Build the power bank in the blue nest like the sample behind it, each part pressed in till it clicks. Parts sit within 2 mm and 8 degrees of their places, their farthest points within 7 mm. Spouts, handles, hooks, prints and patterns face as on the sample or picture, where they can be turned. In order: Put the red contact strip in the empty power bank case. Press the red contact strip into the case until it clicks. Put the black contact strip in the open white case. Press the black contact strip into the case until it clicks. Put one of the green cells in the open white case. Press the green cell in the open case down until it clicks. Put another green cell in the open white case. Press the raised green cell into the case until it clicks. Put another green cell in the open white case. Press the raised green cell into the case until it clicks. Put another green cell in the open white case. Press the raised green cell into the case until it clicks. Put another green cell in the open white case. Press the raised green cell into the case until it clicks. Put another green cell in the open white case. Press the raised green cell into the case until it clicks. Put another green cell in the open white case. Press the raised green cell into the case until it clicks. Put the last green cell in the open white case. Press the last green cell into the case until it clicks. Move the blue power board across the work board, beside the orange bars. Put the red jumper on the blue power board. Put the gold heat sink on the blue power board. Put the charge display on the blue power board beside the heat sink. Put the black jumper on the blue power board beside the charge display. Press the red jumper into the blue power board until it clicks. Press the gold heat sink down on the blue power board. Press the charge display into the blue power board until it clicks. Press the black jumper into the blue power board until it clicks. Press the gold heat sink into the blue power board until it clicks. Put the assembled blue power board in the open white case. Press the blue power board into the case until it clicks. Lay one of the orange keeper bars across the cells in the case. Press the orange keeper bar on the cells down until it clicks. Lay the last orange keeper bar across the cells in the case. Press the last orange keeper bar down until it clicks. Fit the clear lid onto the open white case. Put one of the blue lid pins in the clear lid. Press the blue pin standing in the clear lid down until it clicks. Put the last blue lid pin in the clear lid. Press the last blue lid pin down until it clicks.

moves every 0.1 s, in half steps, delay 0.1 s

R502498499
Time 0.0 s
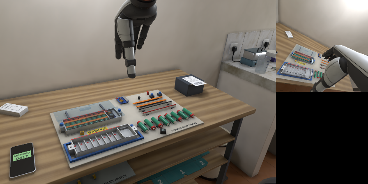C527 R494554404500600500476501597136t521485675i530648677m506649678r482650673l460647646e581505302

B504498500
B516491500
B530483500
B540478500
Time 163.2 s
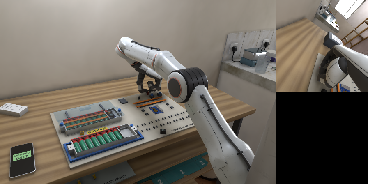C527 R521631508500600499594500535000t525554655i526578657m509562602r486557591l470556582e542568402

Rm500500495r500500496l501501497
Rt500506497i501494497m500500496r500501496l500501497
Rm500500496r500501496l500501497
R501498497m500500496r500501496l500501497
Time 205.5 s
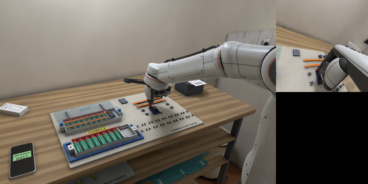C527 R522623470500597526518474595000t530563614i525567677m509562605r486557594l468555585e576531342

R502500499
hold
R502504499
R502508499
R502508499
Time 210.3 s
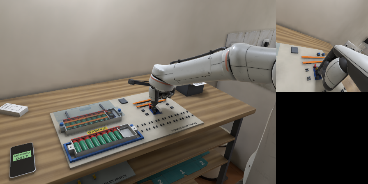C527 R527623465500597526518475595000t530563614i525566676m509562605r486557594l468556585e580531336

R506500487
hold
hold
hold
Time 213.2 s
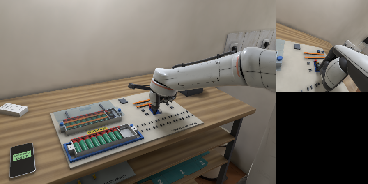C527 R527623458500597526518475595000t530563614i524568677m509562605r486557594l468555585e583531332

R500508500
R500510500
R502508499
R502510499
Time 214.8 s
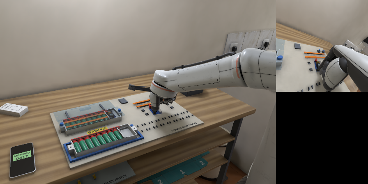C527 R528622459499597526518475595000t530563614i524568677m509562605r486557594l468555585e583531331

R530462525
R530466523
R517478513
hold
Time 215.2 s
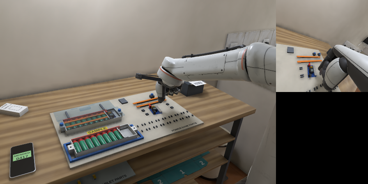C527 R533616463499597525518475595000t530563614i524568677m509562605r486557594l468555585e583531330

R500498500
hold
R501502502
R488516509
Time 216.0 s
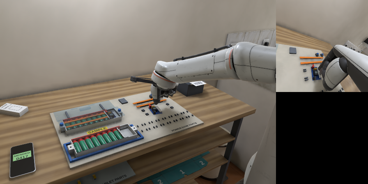C527 R526623467500597526518475595000t530563614i524568677m509562605r486557594l468555585e578531338

R494506502
hold
hold
hold
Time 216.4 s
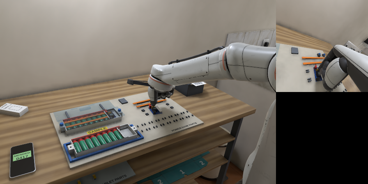C527 R526623468500596526518474595000t530563614i524568677m509562605r486557594l468556585e578531339

hold
R502502499
R502506499
R502508499
R502508499
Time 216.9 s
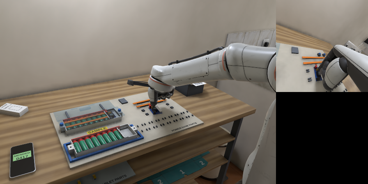C527 R526625468500597526518474595000t530563614i524568677m509562605r486557594l468555585e578531340

R503510497
R503516497
R503522497
R502528495
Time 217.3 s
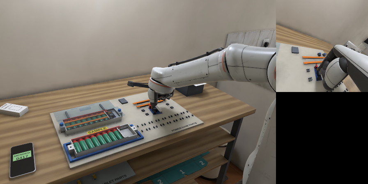C527 R526625468499596527518473595000t530563614i524568677m509562605r486557594l468555585e578531340

R502534495
R504538494
R505540496
Ri501497499
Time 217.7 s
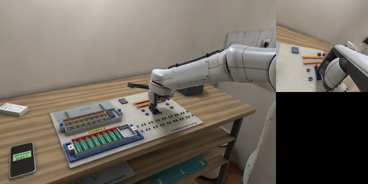C527 R525625467499596529518472594000t530563614i524570678m509562605r486557594l468555585e578531339

Ri501496499
hold
R504536499i500495498
R503510501
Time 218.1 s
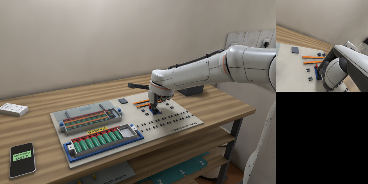C527 R526625467499596529518471594000t530563614i524570677m509562605r486557594l468555585e578531339

R504484501i500497499
R517468494
R528456483
R535460479498500501500i500502501
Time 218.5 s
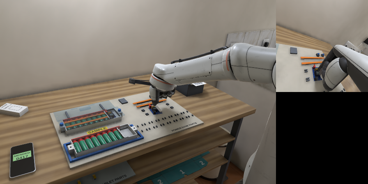C527 R529620466500596527518474595000t530563614i525565676m509562605r486557594l468555585e581531335

R531466480
R519478489i500502501
R507492495
hold
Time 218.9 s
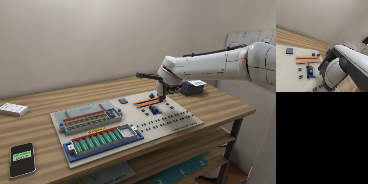C527 R533615463499597526518474595000t530563614i525567677m509562605r486557594l468556585e584531330

hold
R489510506498530501500
R475520513498558501500
R466526517499568498500
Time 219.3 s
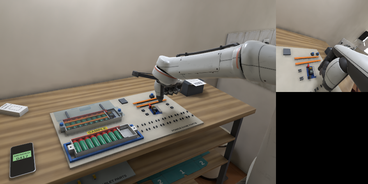C527 R532616464502597525532476591000t530563614i525566676m509562605r486557594l468556585e582531333

R468526518499570498500
R470526517497570499500
R472526517497564499500
R482518509497540499500
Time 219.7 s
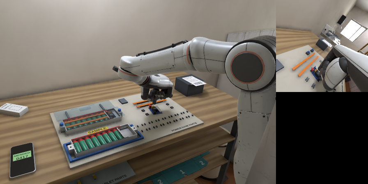C527 R525622467515597520574476563000t530563614i525566676m509562605r486557594l468555585e564534355

hold
R502498499
hold
hold
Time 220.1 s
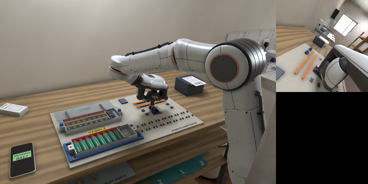C527 R524623468517597517580476555000t530563614i525566676m509562605r486557594l468555585e556537362

R503502497
R503506497503500501500
R502508499
R502506499500500500500
R502510499
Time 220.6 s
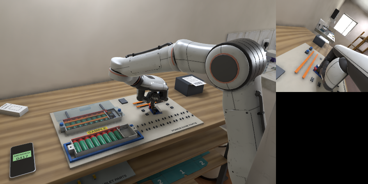C527 R524625468517597518580476555000t530563614i525566676m509562605r486557594l468555585e556537362

R501514497
R503520497i499502501
R503526497
R503532497i499502501
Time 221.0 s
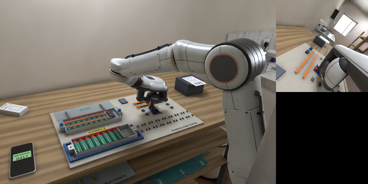C527 R524625468517597519580475555000t530563614i525567677m509562605r486557594l468555585e556537363

R503538497
hold
R506538498
hold
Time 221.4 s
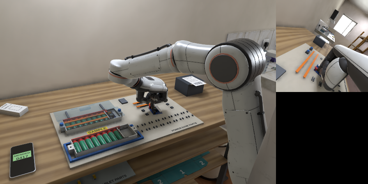C527 R524625468517596520580474554000t530563614i524568677m509562605r486557594l468555585e555537363

Ri499502501
R506532498
R506510498
R508484497494496500500
R519472493498472501500i500499500
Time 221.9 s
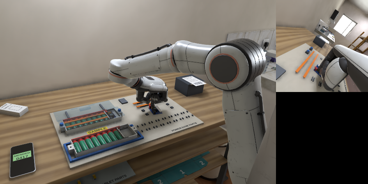C527 R524625468517597519580475555000t530563614i524569677m509562605r486557594l468555585e556537362

R529466487500446500500i500499500
R533468480500432500500
R533472480503430501500
R531474480503432501500
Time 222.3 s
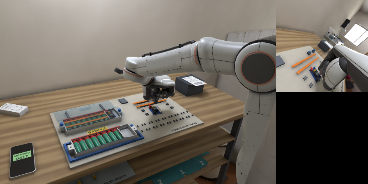C527 R528619466511597522556475579000t530563614i524568677m509562605r486557594l468555585e570532348

R530474483501436502500
R519482489503460501500
R509492497503486503500
R502498499
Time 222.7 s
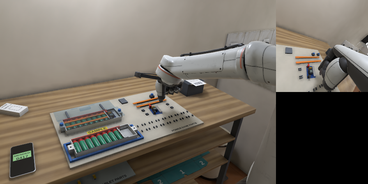C527 R533615463500597526518475595000t530563614i524568677m509562605r486557594l468555585e584531330

hold
hold
Rt500500511i499512503
Rt498490540i497535506
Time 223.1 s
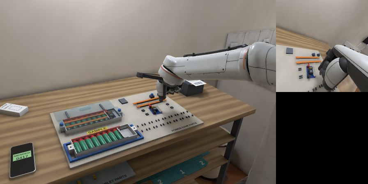C527 R533615463499597526518475595000t530563614i524569677m509562605r486557594l468555585e584531329

Rt494457559i497560503l501500500
Rt493426545i499556498
Rt495436519l501500500
Rt498469501i500521495l501500500
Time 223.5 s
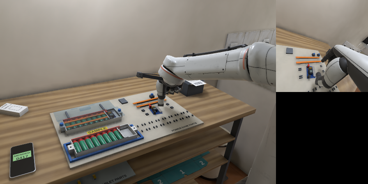C527 R533615463499597526518475595053t524520676i521627681m509562605r486557594l469556585e584531329

Rt499491499
Rt499495499
hold
hold
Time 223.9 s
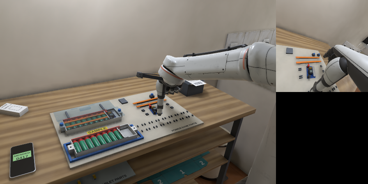C527 R533615463499597526518475595099t521485675i521648676m509562605r486557594l470556585e584531329

R500500500500496500500t500507501i500490502
R500500500499492498500t500513502i500484502
R501502502497486499500t500515501i500485501
R499502503496478501500t500512500i500489500
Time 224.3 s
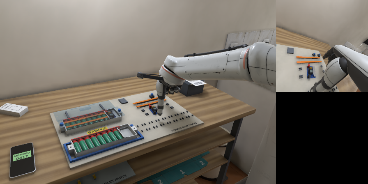C527 R533615463499597526515475596086t521492677i521637678m509562605r486557594l470556585e584531329

R499504503496472501500t500510500i500489500
R499502503497470499500t500511500i500489500
R499502503497472499500t500511500i500489500
R499500503498474501500t500510500i500489495
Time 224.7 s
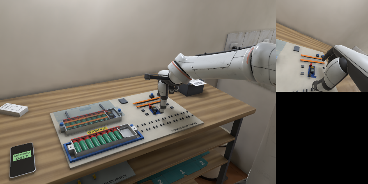C527 R532616464495597522496478597063t521507677i521621678m509562605r486557594l470556585e583532328

R501502504498476501500t500509499i500489488
R501502504498476501500t500509494i501488480
R499502503498476501500t500510487i502489484
R499500503497476499500t501508484i502490492
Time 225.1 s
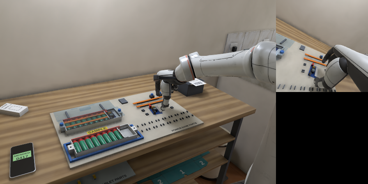C527 R531617464491598519477480595041t521521675i522604665m509562605r486557594l470556585e582531328

R499502503497476499500t500503491i501490498
R497502503497474499500t501506491i501488500
R495502504497470499500t502510494i501495500
R498502505497468499500t502511495i501495500
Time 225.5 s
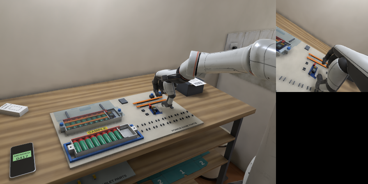C527 R531617465489598515459482589025t522530659i524591657m509562605r486557594l470556585e580531332

R498504505497468499500t501508499
R495504504497466499500t500506500
R497502503497466499500t500498499
R498502505497468499500t501506497i501491496m500500498r500500498l500500498
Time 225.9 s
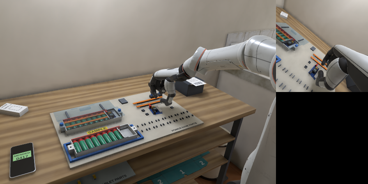C527 R529618466488599511438484577011t524542655i525586657m509562605r486557594l470556585e578531339

R498504505497468497500t501502500i500499500m500500501r501500500l501500500
R497506503497468497500t500505501m500500501r500500501
R497504503497466497500t500504499i500499499m500500501r499500500l501500500
R497504503497468497500t501512495i502490494m500500496r499500496l500501497
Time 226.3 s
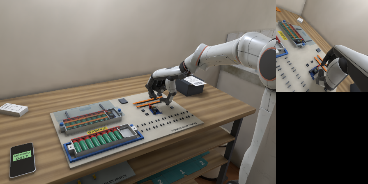C527 R528619467488599505418487556006t525546655i526584656m509562605r486557594l470555584e577532352

R497504503499468496500t500501501i499502501m499500500r500500501l500500501
R497504503499468498500m500500502r500500502l500500501
R497504503499468496500t499495503r500500502
R495506504499468496500
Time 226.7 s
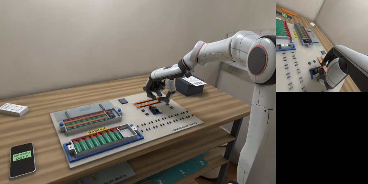C527 R527620468490599502407490534003t525549655i525584657m509562606r486557594l470556584e576534362

R495506504499468496500
R497506503499468496500
R497504503499468498500
R495506504499468498500
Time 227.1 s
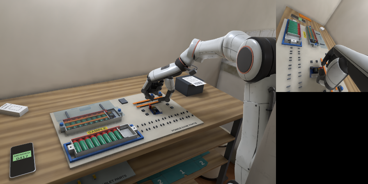C527 R527621468493600500401493513005t524548655i525585657m509562606r486557594l470556584e575536369

R494508502499468496500
R496508501501470496500
R496506501501474497500
R496506501499480498500
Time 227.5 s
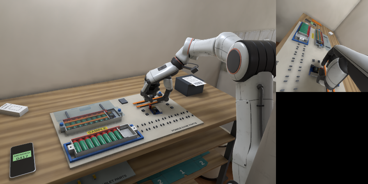C527 R526623469495600499401495488005t524548655i525585657m509562606r486557594l470556584e573540378

R498508501499486498500
R500506500
R501502497500498500500
hold
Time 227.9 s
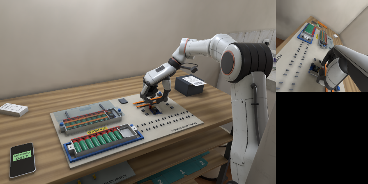C527 R525625470496600499403496477005t524548655i525585657m509562606r486557594l470556584e572543383

hold
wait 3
R501496497
hold
hold
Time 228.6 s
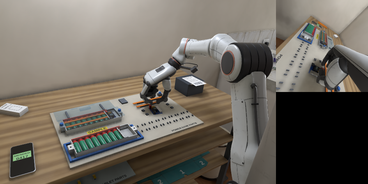C527 R525625469496600499403496477005t524548655i525585657m509562606r486557594l470556584e572543383

R501500497
R502506493
R504510488
R505512483
R505514485
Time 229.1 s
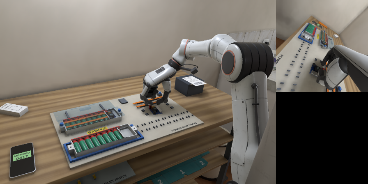C527 R525627468496600499403496477005t524548655i525585657m509562606r486557594l470556584e573542381

R503516490
R501514497
hold
hold
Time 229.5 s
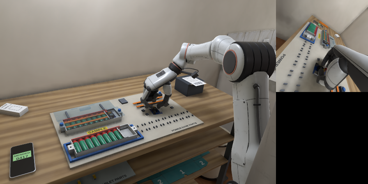C527 R526630466496600499403496477005t524548655i525585657m509562606r486557594l470556584e573542381

R501498497t500504500i500497500
R501500497t500506500i501495500
Ri501495500
Rt500500499i500498499
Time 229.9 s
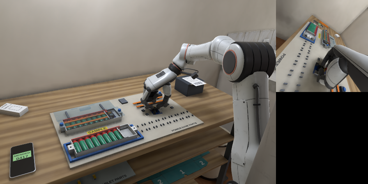C527 R526630466496600499403496477001t524550655i525584657m509562606r486557594l470556584e573542381

Rt501503497i501496497m500500497r500500498l501500499
Rt501506496i501493495m500499495r500500496l501500496
Rt501508496i501493496r500500496
Rm500500495r500500496l501501496
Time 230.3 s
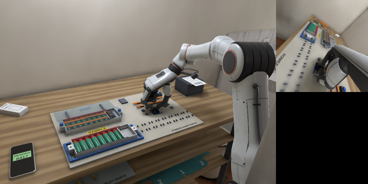C527 R526630466496600499403496477001t524550655i526583657m509561603r486557592l470556583e573542381

Rm500500495r500500496l501501496
Rt501508497m500500495r500501496
Rm500500496r500501496l500501497
Rm500500496r500501496l500501497
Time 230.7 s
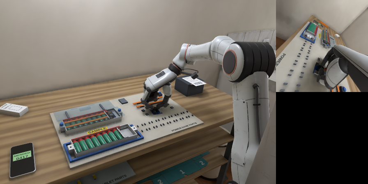C527 R526630466496600499403496477001t524550655i525583657m509561596r486557586l470557577e573542381

R502494499m500500496r500501496l500501497
R499490496
R493484486m500502497r499502498l500501498
R483482472498498501500
